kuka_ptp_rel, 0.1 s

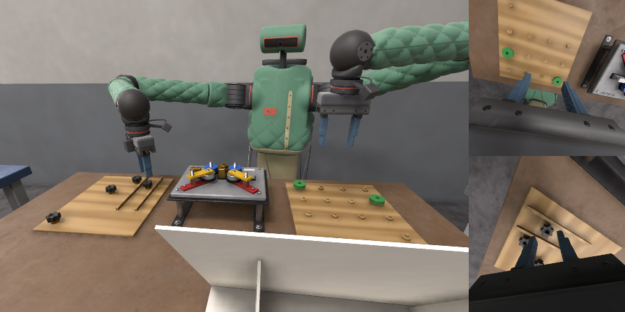R joints 106 62 -104 107 97 -88 -99, 745 -384 64, 0 0 -100, 60 80 0, 39. L joints 123 44 -110 110 -68 86 69, 707 171 189, 0 0 -100, 14 -99 0, 60. Torso joints 532. Camera 1300 44 376, -90 -22 -38, -23 97 -1

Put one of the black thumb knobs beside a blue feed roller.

R: PTP_REL {A1 -0.85, A2 0.03, A3 -0.11, A4 -0.07, A5 -0.61, A6 0.71, A7 -0.09}
